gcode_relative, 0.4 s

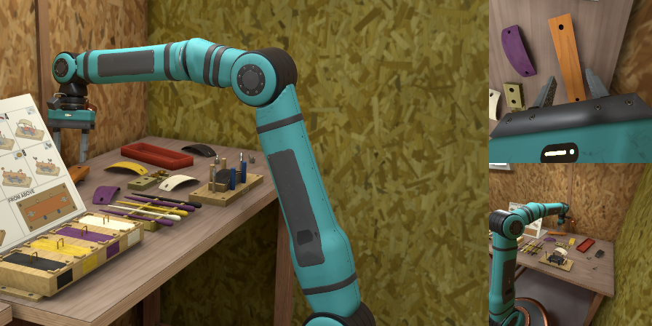R 768 -229 77, -1 23 -97, 100 4 0, 56. Camera 78 1524 590, 13 -95 -27, -99 -14 3

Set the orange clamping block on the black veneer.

G91 G1 X-0.4 Y7.9 Z-31.5 A-0.5 B0.1 C-0.5 S56.4
